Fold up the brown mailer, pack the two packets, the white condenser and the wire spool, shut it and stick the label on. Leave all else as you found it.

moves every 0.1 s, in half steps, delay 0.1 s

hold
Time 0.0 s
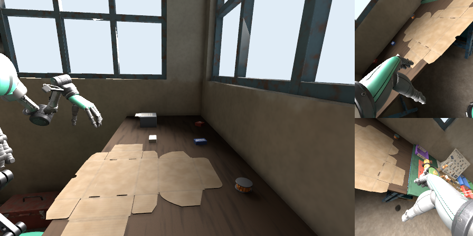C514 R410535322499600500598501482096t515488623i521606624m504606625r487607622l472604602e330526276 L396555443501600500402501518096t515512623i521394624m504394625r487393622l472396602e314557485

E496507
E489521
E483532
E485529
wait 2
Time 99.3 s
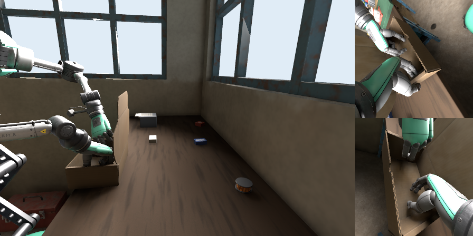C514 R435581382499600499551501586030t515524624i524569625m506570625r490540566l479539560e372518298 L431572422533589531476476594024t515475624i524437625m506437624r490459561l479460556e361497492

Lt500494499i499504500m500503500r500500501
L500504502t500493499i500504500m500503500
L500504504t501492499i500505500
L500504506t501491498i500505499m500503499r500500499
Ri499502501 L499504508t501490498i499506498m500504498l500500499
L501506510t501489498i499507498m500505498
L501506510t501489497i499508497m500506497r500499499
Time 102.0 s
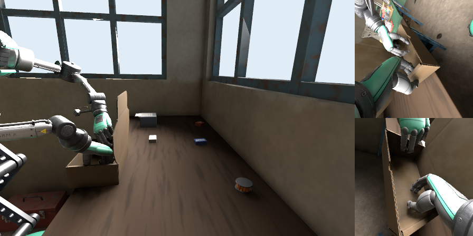C514 R435581383498600500551501586029t515525624i523569626m506569625r490540566l479539560e372518298 L430572426537592512483494598004t515465622i523446624m505446623r490457556l478458551e354497498

Ri501500500 Li498512495m500511495
Ri501500500m501503501
L502504496504498502500t502482494i497509496m500508496
L502504494510496503500t501485495i497507497m500506497
L504506496t501488497i498506498
L504512498494502500500t501489497i499505498m500504498
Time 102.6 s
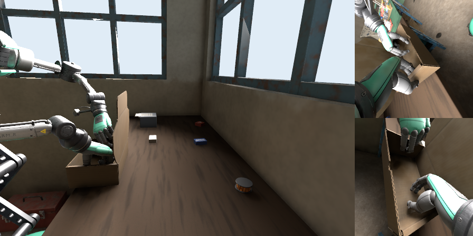C514 R435581382498600499551501586030t515525624i524569625m507569625r490540566l479539560e372518298 L430572425536592515482491598005t515466623i523447624m505446623r490457556l478458551e355497498

L502516502484506499500t501490497
Rm500503501 L502520504482508499500t501490497i499503499m500502499e490506505
L504522504488506499500t501491498
L504524502494502500500i499502500m500501500
L502522500
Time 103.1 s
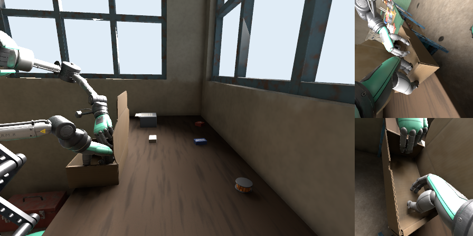C514 R435581382499600499551501586030t515525624i524570625m507569625r490540566l479539560e372518298 L430574426538592505485500599005t514467623i523447624m505447622r490457556l478458551e353498498

L502518500
Ri500499500m499503501 L502520500i500502499
hold
hold
Ri500498500 L500524500m500501500
L500528500
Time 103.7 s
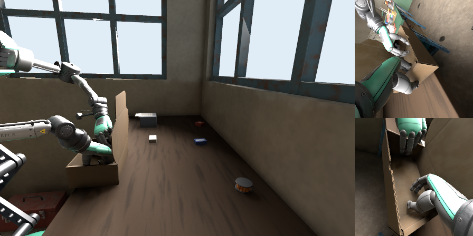C514 R435581382499600499551501586030t515525624i524570625m506570625r490540566l479539560e372518298 L430575425539592505485501599006t514468624i523447624m505447623r490457555l478458551e353498498

Rm500502501 L500530502t502490497
L500528502
Rm501502501
Ri500497500m501501501
hold
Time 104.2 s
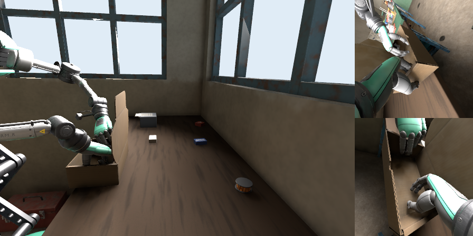C514 R435581382499600499551501586031t515525624i524570625m506570625r490540566l479539560e372518298 L431575425540592505485501599006t514469623i523448624m505447623r490457554l478458551e353499498

L500528502
L500530502
hold
hold
Ri500496499m500501500 L498532502
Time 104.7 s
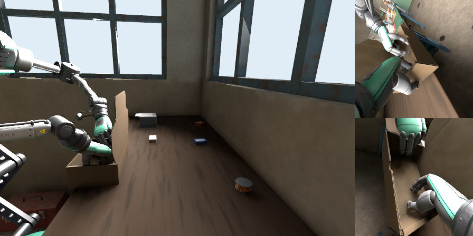C514 R435581382499600499551501586031t515524624i524570626m506570626r490540566l479539560e372518298 L431575425540591505485501599006t514469623i523448624m505448623r490457554l478458551e353499498

L498534502
hold
hold
R500470498498500502500t500496500i501500500m501504501 L500524504500500504500
R500426500500500500500t500493500i501502500m501506501 L500516502
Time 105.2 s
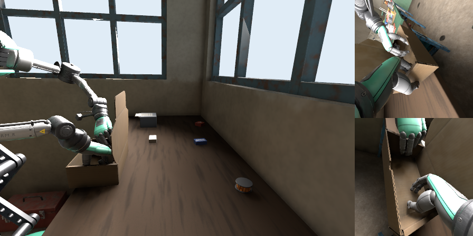C514 R434581382498600499551502586030t515525624i524569625m506570625r490540566l479539560e372518298 L431575425540591505485501599006t514469623i523448624m505448623r490457554l478458551e353499498

R506396502t500495500i500505500m500505500 L500506500498500502500
R502402498i499505500m499501499 L500500500498500500500
R503408482500498500500 L502498500
R503414462502498500500m500499500 Lt502489498i499505499m500503499
R504422432506498498500 L500500498m500504499
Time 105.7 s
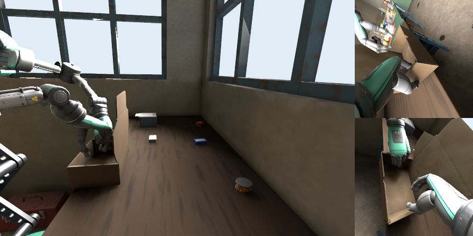C514 R435557380500600500551500586040t515519624i523574625m506575625r490540566l479539560e373511293 L431575426540591505486501599006t514468623i523447624m505447624r490457555l478458551e353499498

R501426410508496497500 Li499506498
R502428396508494497500e455456432 Lt501488497i499507498m500505498
R505428394508494497500e455454438
R505428394508496497500e452456444
R505430394508496499500
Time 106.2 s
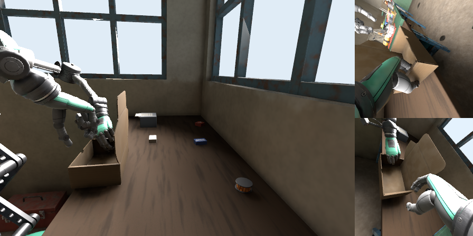C514 R436537356503600507547492588040t515519624i523574625m506575625r490540566l479539560e364501277 L431575425540591505485501599005t514468624i524448625m506447624r490457556l478458551e353498498

R505428394508494499500
R505428392508494497500
R505430392508496497500
R504434400506496497500
R503458438504496498500
